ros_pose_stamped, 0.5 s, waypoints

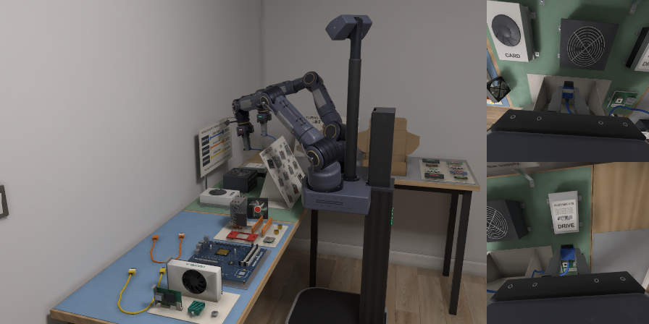R 513 -431 248, -5 0 -100, 0 -100 0, 26. L 504 -113 234, -16 0 -99, 0 -100 0, 20. Base. Camera -221 1907 748, 34 -90 -26, -94 -34 -2
right_pose: {position: {x: 0.5134, y: -0.4310, z: 0.2476}, orientation: {x: 1.000, y: 0.000, z: -0.027, w: 0.001}}
right_gripper: {position: 0.0256}
left_pose: {position: {x: 0.5043, y: -0.1133, z: 0.2345}, orientation: {x: -0.997, y: 0.001, z: 0.079, w: 0.001}}
left_gripper: {position: 0.0196}
base: {forward: 0.0000, left: 0.0000, turn_left: 0.000}

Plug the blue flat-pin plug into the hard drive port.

right_pose: {position: {x: 0.4728, y: -0.4281, z: 0.1304}, orientation: {x: 0.998, y: 0.004, z: -0.065, w: -0.001}}
right_gripper: {position: 0.0008}
left_pose: {position: {x: 0.4640, y: -0.1111, z: 0.1010}, orientation: {x: -0.982, y: 0.001, z: 0.188, w: 0.000}}
left_gripper: {position: 0.0002}
base: {forward: 0.0000, left: 0.0002, turn_left: 0.000}
